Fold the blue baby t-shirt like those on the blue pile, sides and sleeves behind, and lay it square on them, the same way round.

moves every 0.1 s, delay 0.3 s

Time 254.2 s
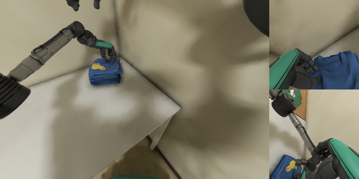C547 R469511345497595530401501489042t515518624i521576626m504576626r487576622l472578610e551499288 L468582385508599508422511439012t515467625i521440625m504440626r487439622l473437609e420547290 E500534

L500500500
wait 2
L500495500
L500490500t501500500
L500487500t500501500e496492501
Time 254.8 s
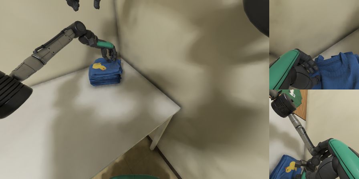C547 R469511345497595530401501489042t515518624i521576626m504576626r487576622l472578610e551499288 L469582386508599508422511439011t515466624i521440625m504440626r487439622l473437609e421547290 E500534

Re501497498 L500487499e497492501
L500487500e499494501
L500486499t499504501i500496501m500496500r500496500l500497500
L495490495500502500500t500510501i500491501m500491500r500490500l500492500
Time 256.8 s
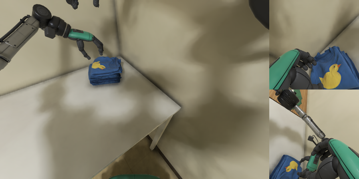C548 R469511345497595530401501489042t515518624i521576626m504576626r487576622l472578610e551498287 L450567373517598511409520464050t515486624i521421626m504421625r487421622l473419610e406545282 E500534

hold
hold
L500500499500500500500
hold
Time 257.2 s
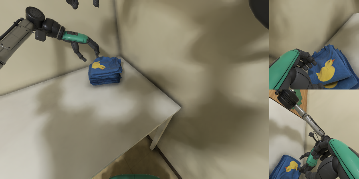C548 R469511345497595530401501489042t515518624i521576626m504576626r487576622l472578610e551498287 L447568370518598510407521469050t515486624i521421626m504421625r487421622l473419610e405545281 E500534

L500500500
Lt500496500i500503500m500503500r500503500l500501500
L499503501500502499500t500494500i500505500m500505500r500505500l500507500
L498507501500503497500i500505500m500505500r500506500l500509500
L497509502500504496500t500495500i500506500m500505500r500506500l500503500
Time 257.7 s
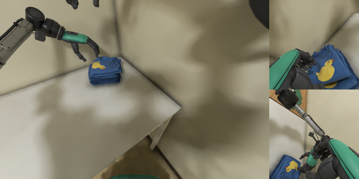C548 R469511345497595530401501489042t515518624i521576626m504576626r487576622l472578610e551498287 L447568370519598510407521469047t515484624i521422626m504422625r487422622l473419610e405545281 E500534

L497509502500504497500t500496500i500505500m500505500r500505500l500503500
L497508502500504497500t500499500i500501500m500501500
L498508502499504497500t500493499i500504499m500502499
L498508502499504497500t500498500i500501500m500501500
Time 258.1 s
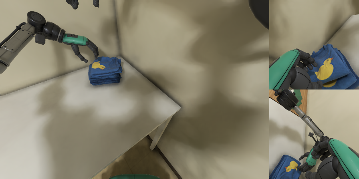C548 R469511345497595530401501489042t515518624i521576626m504576626r487576622l472578610e551498287 L446571371523597509407525474035t515479625i521429626m504428625r487428622l473425610e407546283 E500534

L498508502500504497500t500494499i500504500m500502500
L498509501t500502500i500499500m500501500
L499510500t500502500
L499510499
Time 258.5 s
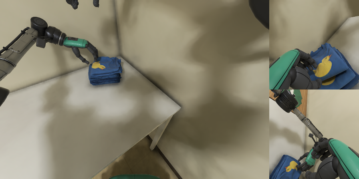C548 R469511345497595530401501489042t515518624i521576626m504576626r487576622l472578610e551498287 L445576372529596506407529479028t515474624i521432625m504430625r487430622l473428610e411546285 E500534

L500509499
L500506500
L500505500
L500503500
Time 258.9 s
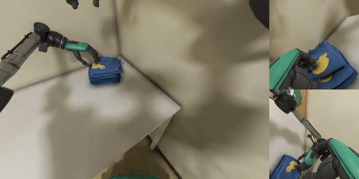C548 R469511345497595530401501489042t515518624i521576626m504576626r487576622l472578610e551498287 L445579372528596506407529479031t515476624i521430625m504431625r487430622l473428610e412548285 E500534

L500503499
hold
L500501500
hold
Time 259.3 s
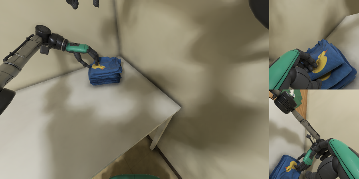C548 R469511345497595530401501489042t515518624i521576626m504576626r487576622l472578610e551498287 L445581372528596506407529479031t515476624i521430625m504431625r487430622l473428610e412548285 E500534

hold
hold
hold
hold
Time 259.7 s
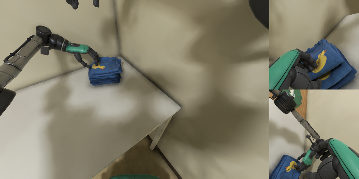C548 R469511345497595530401501489042t515518624i521576626m504576626r487576622l472578610e551498287 L445581372528596506407529479031t515476624i521430625m504431625r487430622l473428610e412549285 E500534

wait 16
L501500500i500499500r500502500l500502500
L502500500t500496500i500501500m500501500r500505500l500505500
L502500500t500499500m500502500r500503500l500501500
L502500500t500496500i500504500m500504500r500503500l500504500
L502500500t500497500i500504500m500504500
L503501500t500496500i500504500m500504500r500503500l500504500
Lt500496500i500504500m500503500
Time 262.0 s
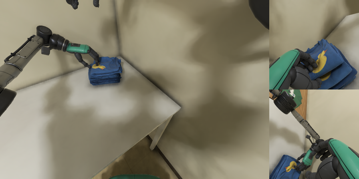C548 R469511345497595530401501489042t515518624i521576626m504576626r487576622l472578610e551498287 L445581372528596506407529479027t515474624i521431625m504433625r487434622l473431610e412549285 E500534

L502501500i500504500m500504500r500504500l500504499
L502500500t500497500i500504500
L502500500i500501500m500501500r500505500l500504500
L502501500t500492498i500503499m500502499l500504500
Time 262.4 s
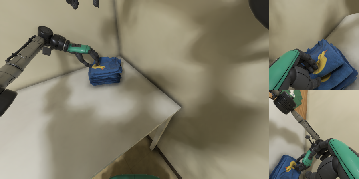C548 R469511345497595530401501489042t515518624i521576626m504576626r487576622l472578610e551498287 L446582372528596506407529479017t516469624i521436625m504437625r487437622l472435609e412549285 E500534

L502501501t501487496i500506498m500503499r500504500
Lt501488496i500506498m500503499
L501500500l500501500
Li499505499m500503499
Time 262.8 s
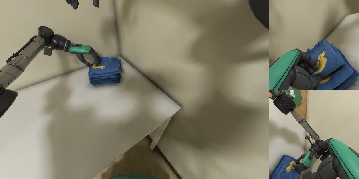C548 R469511345497595530401501489042t515518624i521576626m504576626r487576622l472578610e551498287 L447582373528596506407529479006t516461622i521440624m504440624r487442622l472440609e413549286 E500534

Ll500501500
Lt501494498
Li500506498r500501499l500501500
Lt501493498
hold
Lr500501500
Lm500503500l500501500
hold
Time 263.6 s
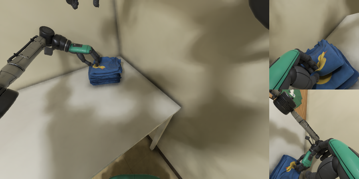C548 R469511345497595530401501489042t515518624i521576626m504576626r487576622l472578610e551498287 L447582373528596506407529479004t515460623i521441625m504441625r487444622l472443609e413549286 E500534

hold
Lt501492498m501503499r500501500
hold
Li500506498m500504498
Lt501492497i500507498r500502500l500501500
hold
L500499500i499507498
L499498500m501504499
L499497499
L499497499
L498498499t501491497
L497499498i500507498
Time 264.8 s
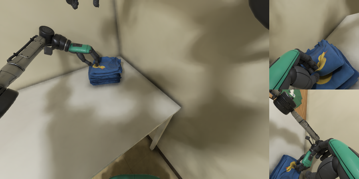C548 R469511345497595530401501489042t515518624i521576626m504576626r487576622l472578610e551498287 L447581373528596506407529479004t515460623i521441625m504442625r487446622l472444609e413549286 E500534

L496499498e496496499
L496499498l500501500
L496499498
L496501497i499508498
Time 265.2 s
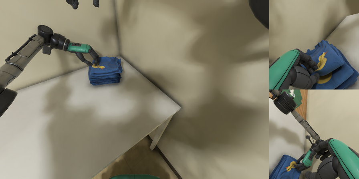C548 R469511345497595530401501489042t515518624i521576626m504576626r487576622l472578610e551498287 L446581372528596506407529479003t515460623i521441625m504442625r487446622l472444609e412548285 E500534

L496500498
L496499498m500504499r500501500
L496499498t501490497
L496500498
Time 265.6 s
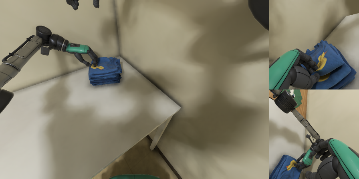C547 R469511345497595530401501489042t515518624i521576626m504576626r487576622l472578610e551498287 L444581371528596506407529479003t516460623i521441625m504442625r487446622l472445609e410548284 E500534

L496500498i500508497m500504498r500501500l500501500
L497500498t501489496
Lm500505498r500501500
hold
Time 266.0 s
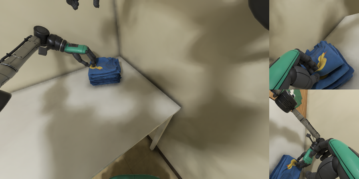C547 R469511345497595530401501489042t515518624i521576626m504576626r487576622l472578610e551498287 L443581371528596506407529479003t515460623i521441626m504443625r487447622l472445609e409549284 E500534

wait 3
L499500499t501491497m500503499
L498500499t500497499i500504499m500501499r500496500l500496500
L497500499t500507501i500497500m500495500r500492499l501492500
L497500499t500506501i500499500m500497500r500492500l499493500
